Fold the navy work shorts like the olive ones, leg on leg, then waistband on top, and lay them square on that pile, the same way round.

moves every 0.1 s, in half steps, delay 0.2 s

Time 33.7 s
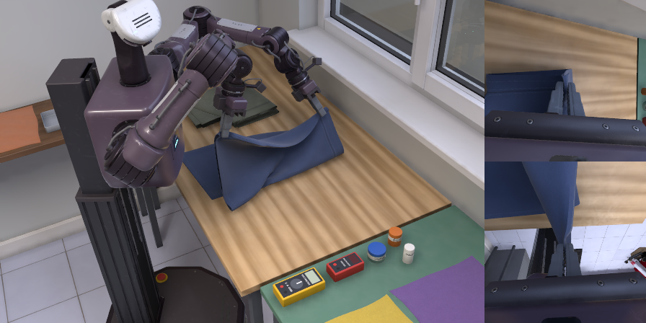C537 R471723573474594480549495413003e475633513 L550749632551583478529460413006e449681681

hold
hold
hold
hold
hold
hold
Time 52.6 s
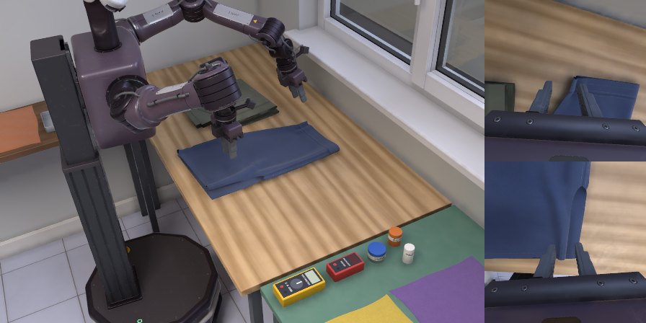C537 R475753588500600500557500418030e478654520 L536756670529596507554490416040e447669688

B522446531
B520450528
B518456525
B515465520
L494498503500500500500 B511474515
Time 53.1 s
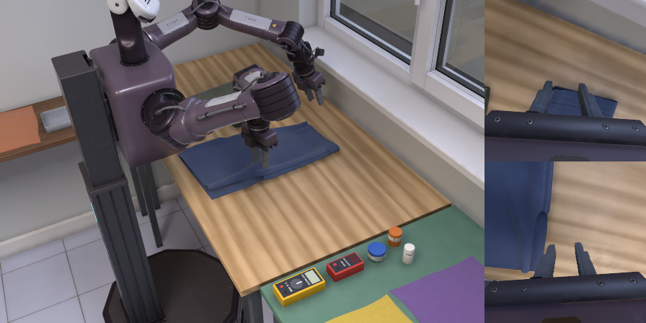C537 R499753575500600500566500425030e510654508 L549756663527596510564490423040e459669671

B506484509
L494498503
hold
hold
hold
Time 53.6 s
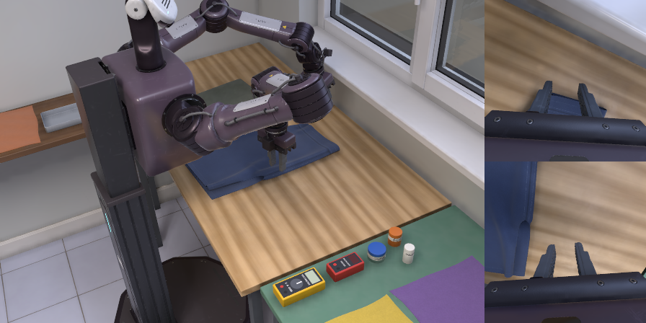C537 R509753570500600500570500428030e523654505 L555756662527596512567490427040e464669665

hold
hold
hold
hold
hold
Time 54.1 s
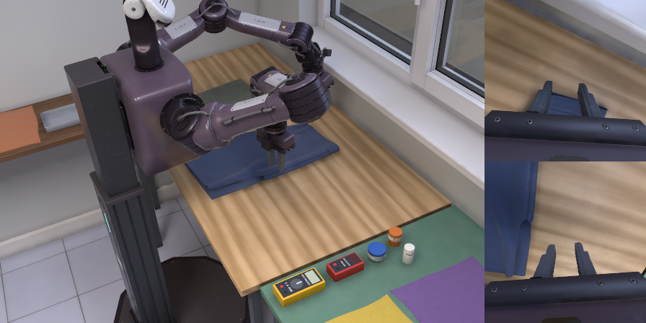C537 R509753570500600500570500428030e523654504 L555756662527596512567490427040e464669665

hold
R505500508500508500500 L494500501498494500500
R514502517500516500503 L492502499496488502500
R516504521500518502500 L492502501496486502500
R516504521498520502500 L492502499496486502500
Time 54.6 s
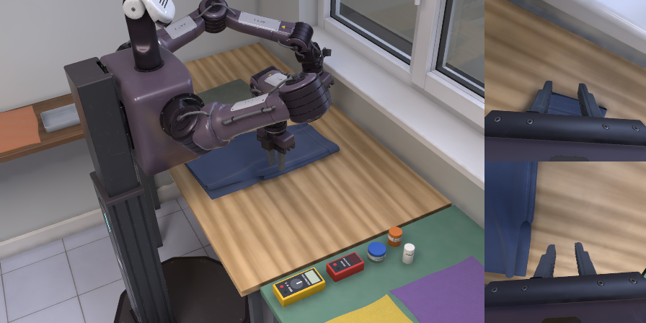C537 R510753571500600500568500427030e524654505 L554756662527596512569490428040e464669665

R516502521498522500500 L490502497496486502500
R516502522500522500500 L490502499496486502503
R518504522500522500500 L490502499496484502500
R520504524500524500500 L490502499494482503500
R523504528500526502500 L488504499494482503500
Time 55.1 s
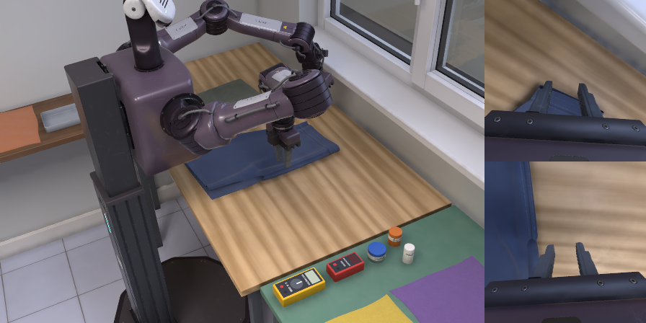C537 R515754577499600500552500415033e526655510 L553757662523597511578489439040e465671664

R523504530500528502504 L488504499494480503500
R525506530500530502500 L488502499494478505500
R527506531500532500506e505504534 L486504497494478505500
R527506533498532500500 L486504497492476505500
R530504535498534502505 L486504499492474505500
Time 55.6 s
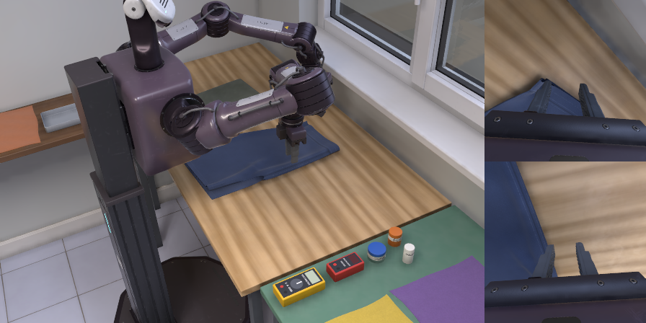C537 R522756585497600500528501404033e528657517 L551758661517598510589489455043e466673663

R532504537500536502500 L488504497492476503503
R532506537500536502500 L486504497494476505500
R530506537500536502500 L486504497492474505500
R532506537500536502504 L485504495492474505504e507506489
R532508537500538500500 L484504498492474505500e507504489
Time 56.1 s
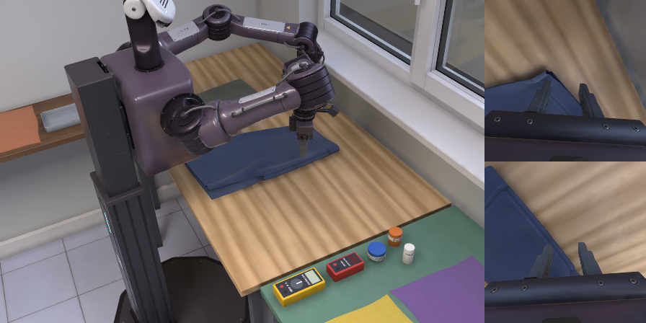C537 R532758596494600500491499400040e529661528 L547760661511599506598491480043e467676662

R532506537498538500500 L486504497492474505500e507506489
R532506537498536502500 L486506497492474505500e507504489
R530506537500534502503 L486504497494474505500e507498487
R527506533500532502500 L488502497494476503500
R527504531500532500500 L487502495494478503503
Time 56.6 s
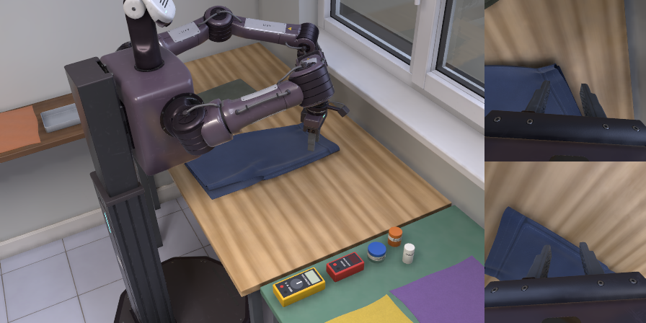C537 R541760605493600501460498409044e530664536 L545761660506600501600494504047e468676662

R527504531500530500500 L486504497494478505500
R525506530500528502500 L488504497494480505500e505502491
R523504526500526500500 L490502497494482503500
R520504524500526500503 L490502497494482503500
R520502524500524500500 L488504497494482503500
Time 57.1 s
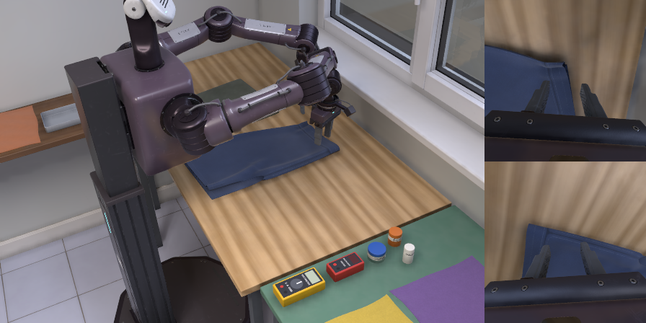C537 R549762615491600503434496425047e529669546 L542763659502600497597499526050e467676662

R518504522500522500504 L490502497496484502500
R518504520500520500500 L490500497496486502500
R516502519500520502500 L490502497496486502503
R514502517500520502500 L490502497496486502500e505504491
R514502515500516500500 L492502497496488502500
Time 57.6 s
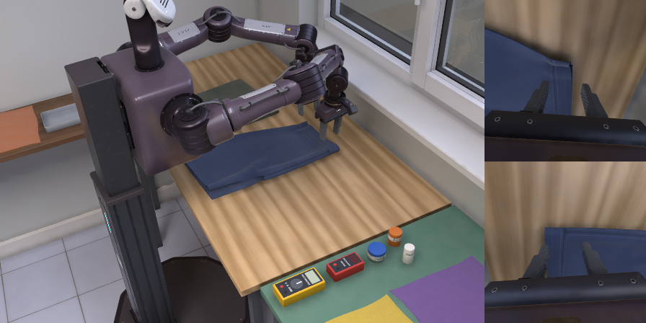C537 R555764622491600504418495443051e526674556 L540764659501600492591503542050e467677664

R507500509500510500500
hold
hold
R498498496
hold
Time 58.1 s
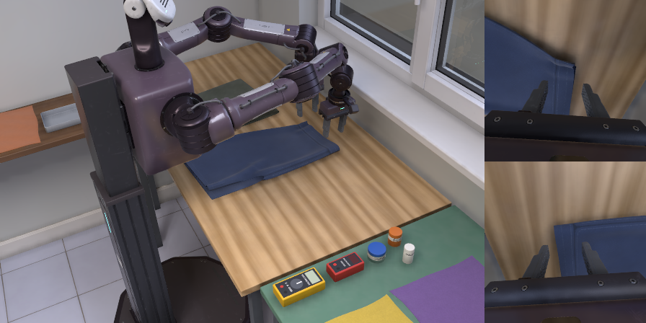C537 R558764625491599505413494452051e525676560 L540764658500599490588505548053e466677664

hold
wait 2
R498500496 L494498499
R497500494
hold
R496498496 L496500498
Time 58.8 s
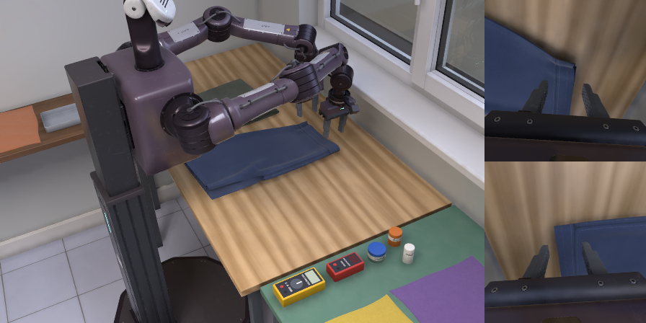C537 R558764625491599505413495452051e525676560 L539764659500600490588505548053e466677664

hold
hold
R496506498 L496506498
R496518498498500500500 L496518498498498502500
R496534498498500502500 L496532496
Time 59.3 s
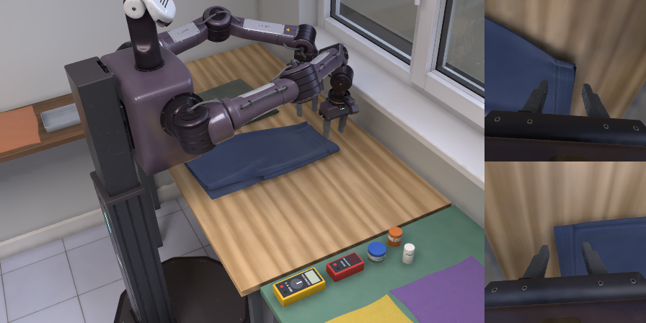C537 R558764625491599505413495452051e525676559 L539764659500600490588505548053e466677664

R496544498498500504500 L498544496498500504500
R496548498498500504500 L498550496496500504500
R496546498498500502500 L497546494496500504500
R496534498498500502500 L496534496
R494520499 L496520496
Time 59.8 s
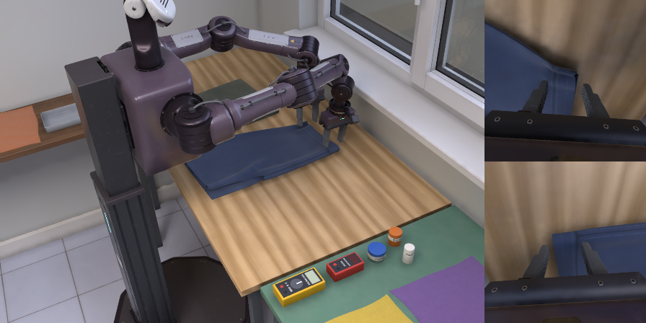C537 R558775625488599503413491452051e523682564 L539776658496599487587510549053e469684660

R494508497 L494508499
R496502496
hold
hold
hold
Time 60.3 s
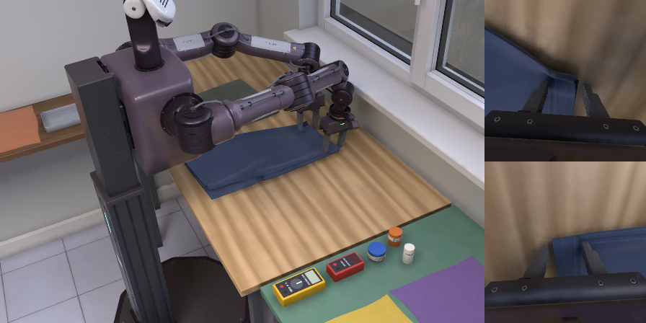C537 R558780625487599503413490452051e521687567 L540780658495599487587510548053e471688657

hold
R495498494
hold
R495498494
hold
L492500499
hold
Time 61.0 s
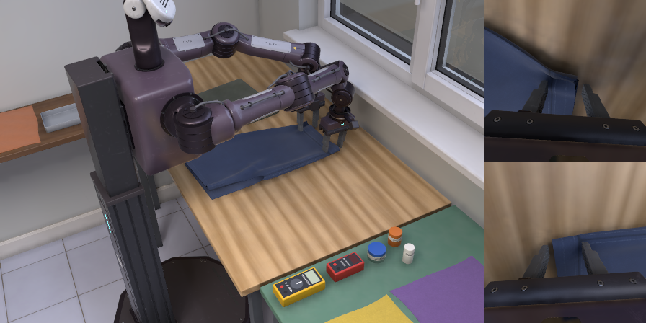C537 R558780625487599503413490452051e521687567 L540780658495599487587510548053e471688657

R496500496
R496504496 L496500496
R494506497 L496502496
R494506497 L494502497
R494506497 L494502499
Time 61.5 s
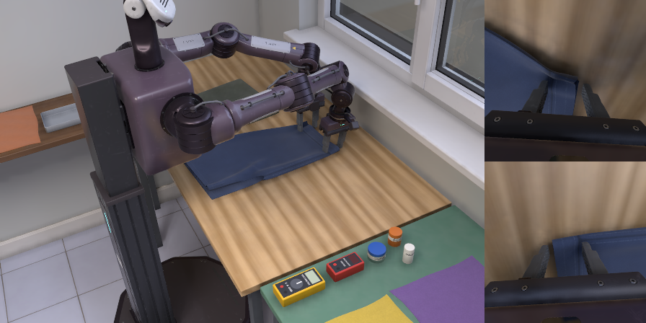C537 R558781625487599503413490452051e521687567 L540781658495599487587510549053e471688657

L494502499
R496500496 L494502497
R496502496 L494502497
L494502499
R496502496 L494504499
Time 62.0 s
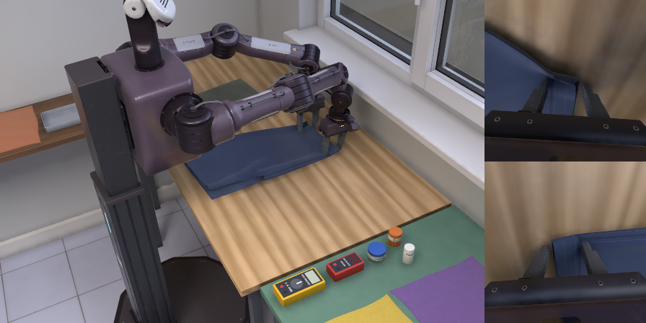C537 R557782625487599503413490452051e521688567 L539781658496599487587510548053e471688657

L494506497
R496504496
hold
hold
R496504496500500500495 L494506497498500502495
hold
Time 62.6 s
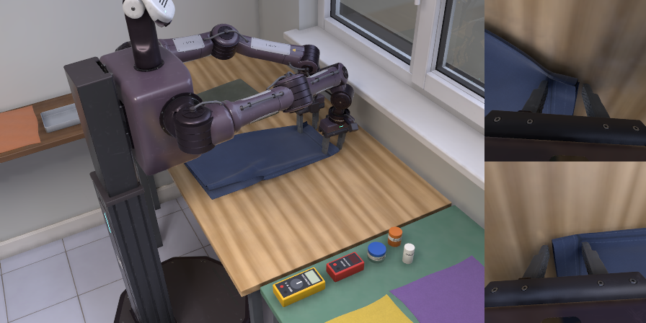C537 R557782625487599503413490452051e521688567 L539782658496599487587510549053e471689656

hold
hold
R496504496 L492504497
hold
R496504496500500502494 L492504497500500502495
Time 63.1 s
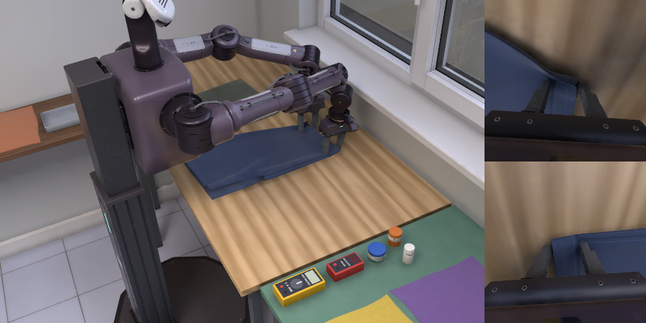C537 R557782625487599503413490452046e521688567 L540782658496599487587510549048e472689655

R493504495 L489504495
R491504495498500500494 L487504493498500500493
R491504493 L485504493498500502500
R491504493498500502495 L485504495498500502494
R491504493 L487506493498500504500
